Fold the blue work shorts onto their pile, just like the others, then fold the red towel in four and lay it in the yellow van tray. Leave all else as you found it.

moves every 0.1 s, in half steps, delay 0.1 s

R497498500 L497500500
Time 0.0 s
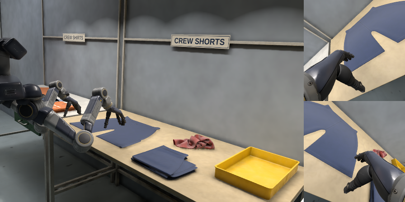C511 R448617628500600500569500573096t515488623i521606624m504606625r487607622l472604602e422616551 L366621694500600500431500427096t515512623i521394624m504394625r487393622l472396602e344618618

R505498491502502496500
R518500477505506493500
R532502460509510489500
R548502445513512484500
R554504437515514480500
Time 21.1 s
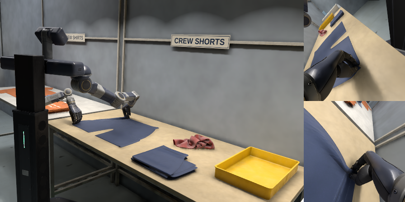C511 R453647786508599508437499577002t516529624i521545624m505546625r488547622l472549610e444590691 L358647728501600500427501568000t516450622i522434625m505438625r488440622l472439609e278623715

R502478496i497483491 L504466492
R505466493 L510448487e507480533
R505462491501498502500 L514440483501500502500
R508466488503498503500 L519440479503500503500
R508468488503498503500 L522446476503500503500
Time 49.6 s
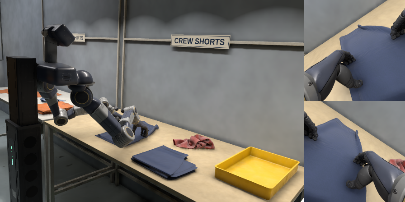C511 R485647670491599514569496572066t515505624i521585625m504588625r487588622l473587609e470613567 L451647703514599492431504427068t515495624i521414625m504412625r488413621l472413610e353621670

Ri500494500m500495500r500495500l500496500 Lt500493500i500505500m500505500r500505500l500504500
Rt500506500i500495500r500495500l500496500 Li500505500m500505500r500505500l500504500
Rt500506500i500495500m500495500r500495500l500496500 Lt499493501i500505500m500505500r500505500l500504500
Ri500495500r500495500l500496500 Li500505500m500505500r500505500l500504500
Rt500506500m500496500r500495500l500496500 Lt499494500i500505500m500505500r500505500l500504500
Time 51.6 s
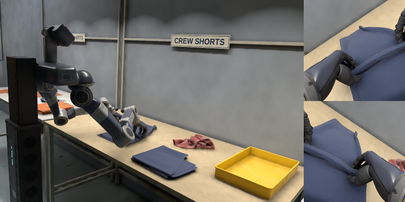C511 R485647671491599514569496572027t515521625i521559625m504568625r487560622l472557610e470613567 L451646703514599492431504427027t516481625i521444626m504434626r488439622l472442610e353621670

Rt499508499i500495500m500496500r500494499l500494500 Lt499491499i500508498m500506499r500506500l500506500
Rt499506500i500495500m500496501r500494499 Lt499496499m500506499r500506500l500505500
Rt499506500i500495500m500496501r500495500 Lm500506499r500506499
Rt499507500i500494499m500496501r500495500 Lm500505500r500507499
Rt499503499i500494498m500495500r500494500 Lm500505500r500506499
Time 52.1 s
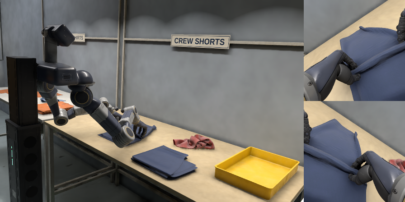C511 R485647671491599514569496572016t516526625i521553626m504562625r487553622l472550610e470613567 L451646703514599492431504427016t515477625i521450625m504442625r487446622l472451610e353621670

Rm500495500 Lm500505500r500505500
Rm500495500 Lm500506500
Rm500495500 Lt501482497i499508497m500504498
Rm500495500 Lt502468491i498515494m500507496
Rt500505500i499498500m499500500 Lt504457484i497520490m500511494
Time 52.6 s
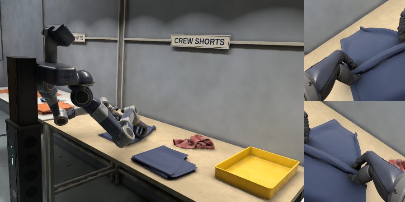C511 R485647671491599514569496572012t515525625i522549625m504556625r487548622l472549610e470613567 L451646703515599493431505427014t516477625i521452625m504445626r487452622l472451610e353621670

Rt501518496i499494498m500497498 Li497521489
Rt503532489i498487494m500493496 Lt503463484r501506497
Rt504540482i497480490m501489495 L497510500498498501500t502462483m502509496
Rt504538483
Lt502462483m501510496
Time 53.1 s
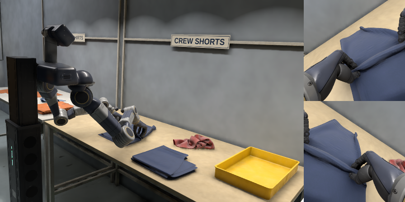C511 R485647671491599514569496572005t516531624i523550625m504553624r487548622l472549610e470613567 L451646702514599492431504427005t518470624i521451625m503449624r487453621l472451610e353621670

Rm500491496
Rt504537483i496478489m500490496
Lm502510495
Ri496477489 Lt502461482
Rt504538483m501489495
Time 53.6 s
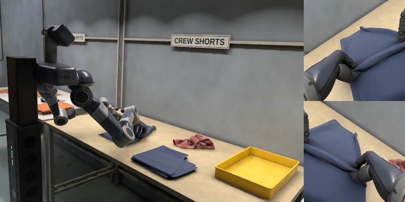C511 R485647671491599514569496572005t516532624i522551626m504552625r487548622l472549610e470613567 L451646702515599492432504427005t518470624i521451625m503450625r487454621l472451610e353621669

hold
Rt504539482
Rm500489495
hold
hold
Rt504540481m502489494
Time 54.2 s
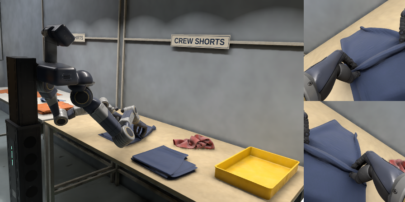C511 R485646671491599514569496572004t515531624i522550626m503551625r487548622l472549610e470613567 L451646703515599492432504427005t518470624i521451625m504450625r487454621l472451610e353621670

hold
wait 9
R500498497 L499500498
R500486497 L499486498500500500500e501494510
R500468497502500499500 L499470498e502490514
R499454496503500497500 L496454498502498499500e504488515
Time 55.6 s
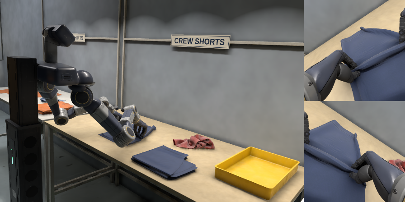C511 R485645671491599513569497572004t515532624i522550626m501551625r487548622l472549610e470612567 L451645703514599492431504427004t518469624i522450626m504450625r487455621l472451610e353621670

R498448494 L496448498503498497500
R497446497502502499500 L496448498
R499448498503500497500 L497448500502500499500
R499450498503500497500e518478509 L497450500502500499500
R500450497 L499450498503500497500
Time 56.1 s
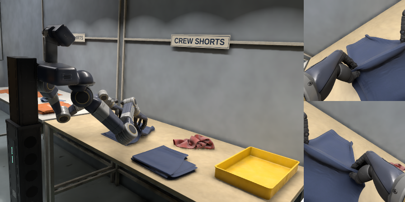C511 R485631670493598516569493572004t515532624i522550626m501551625r487548622l472549610e473609568 L451631703516599494432507427004t518469624i522450626m504451625r487455621l472451610e355618674

R499452498500500497500 L499452498
R497460497 L499458498
R497470497502500499500 L497470500
R499484498 L497484500502500499500
hold
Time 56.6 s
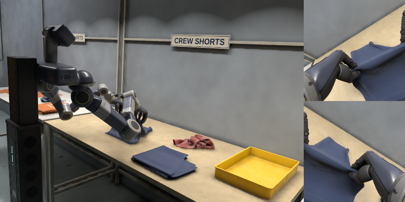C511 R485621670495598517569491571004t515532624i522550626m501551625r487548622l472549610e477604570 L451621703517598495432508427004t518469624i522450626m504451625r487455621l472451610e357614678

hold
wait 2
R499486498 L499486498
R499470498502500499500 L499470498502500499500
R499450498503500497500 L496450498503500497500e509476521
R497438497503500497500 L496438498503500497500e513470525
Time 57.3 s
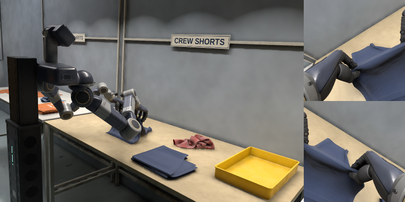C511 R485618671495598517569491571004t515532624i522550626m501551625r487548622l472549610e478603571 L451618703518598496432510427004t518469624i522450626m504451625r487455621l472451610e358613679

R497432497503498497500 L497434500503500497500e518468524
R497434497503498497500 L497434497503500497500e519468523
R497434497505500496500 L497432497503500497500e519466523
R497434497503500495500 L499434498503500497500
R497434497502500496500e516460516 L497434500505500496500
